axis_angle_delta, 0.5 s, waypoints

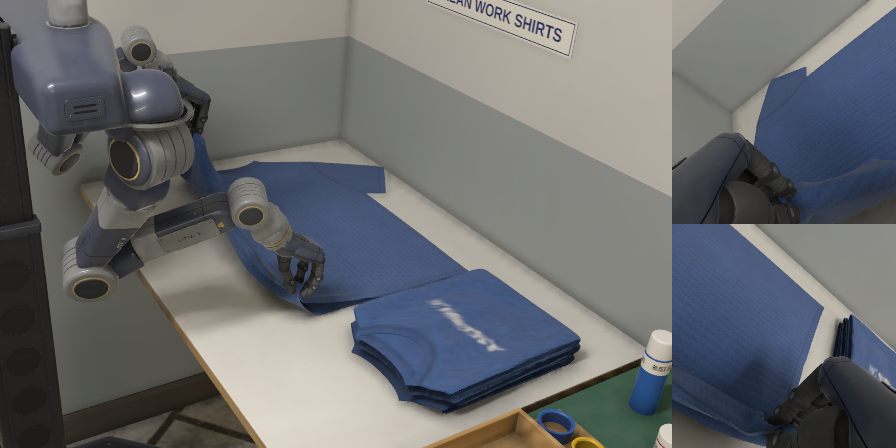R 364 -186 860, 0 0 -100, 100 1 0, 0, tips 15 36 125, 21 51 126, 3 52 128, -13 47 122, -27 49 110. L 365 302 988, 0 0 -100, -100 -1 0, 0, tips 14 -40 125, 21 -53 127, 2 -48 126, -13 -47 121, -28 -49 109. Base. Camera -302 -1289 1692, 49 73 -47, 85 -53 7

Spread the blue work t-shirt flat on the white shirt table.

right position: 0.6 0.0 0.5; rotation: 0.45 0.89 0.02 0.7; gripper: 0.0; thumb: 0.6 4.3 -2.3; index: -0.3 -2.4 -1.2; middle: 0.2 -1.6 -0.8; ring: 0.0 0.0 0.0; little: 0.0 0.0 0.0
left position: 1.7 0.0 0.8; gripper: 0.0; thumb: 0.6 -4.1 -2.3; index: -0.2 2.5 -1.2; middle: 0.4 1.1 -0.6; ring: 0.0 0.0 0.0; little: 0.0 0.0 0.0
base: 0.0 0.0 0.0
